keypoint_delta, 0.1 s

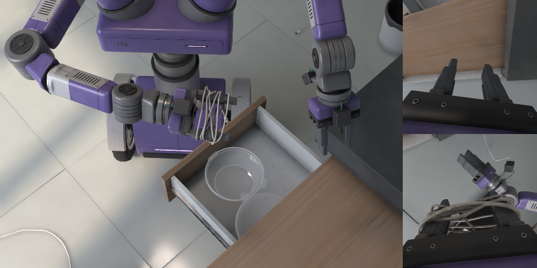R 31 996 603, 98 0 -20, 19 -30 94, 70. L 264 1056 569, 13 91 -40, 96 0 29, 45. Camera 1410, -2 87 49, 100 3 0

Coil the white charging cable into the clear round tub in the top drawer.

R500500500499501496501498504
